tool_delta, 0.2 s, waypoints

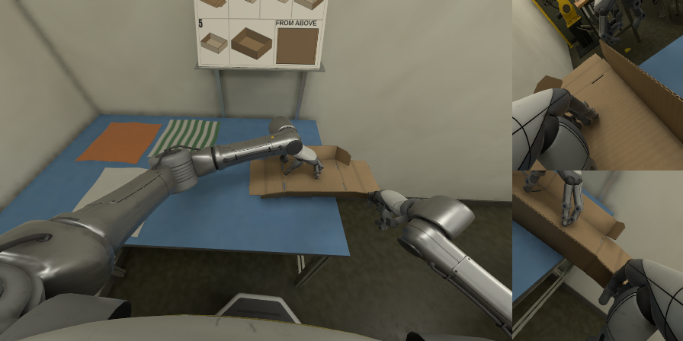R 395 590 298, 0 100 0, 1 0 100, 28, tips 15 20 122, 17 81 123, 6 47 81, -11 43 72. L 183 594 476, -4 100 1, -100 -4 0, 104, tips 9 10 133, 25 -113 135, 7 -113 135, -11 -113 132. Base. Head 5 50. Camera 1414, 0 77 64, 100 0 0

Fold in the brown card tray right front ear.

R490514496500500500499t500500500i500500500m500500500r500500500 L500501506497501500500t500500500i500500500m499498501r500500500 B500500500
